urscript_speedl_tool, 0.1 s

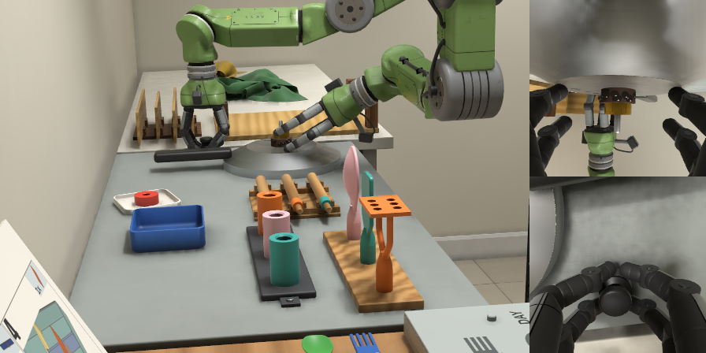R -140 418 1820, 0 100 0, -100 0 4, 2, tips 20 -8 145, 18 10 145, -18 11 145, -18 -14 146. L 46 369 1716, -81 51 29, -34 0 -94, 98, tips 19 57 147, 18 -57 147, -18 -57 147, -18 57 147. Base. Camera 1236, -1 26 97, 100 4 0

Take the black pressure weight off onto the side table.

speedl(in_tool([0.000, 0.000, 0.000, 0.00, 0.00, 0.00]), a=5) # right
rq_move(195) # right
set_thumb([-0.001, -0.028, -0.003]) # right
set_index([0.000, 0.020, 0.000]) # right
set_middle([0.000, 0.020, -0.004]) # right
set_ring([0.000, -0.015, -0.003]) # right
speedl(in_tool([0.000, 0.000, 0.000, 0.00, 0.00, 0.00]), a=5) # left
rq_move(54) # left
set_thumb([0.000, 0.000, 0.000]) # left
set_index([0.000, 0.000, 0.000]) # left
set_middle([0.000, 0.000, 0.000]) # left
set_ring([0.000, 0.000, 0.000]) # left
set_base([0.000, 0.000, 0.00])
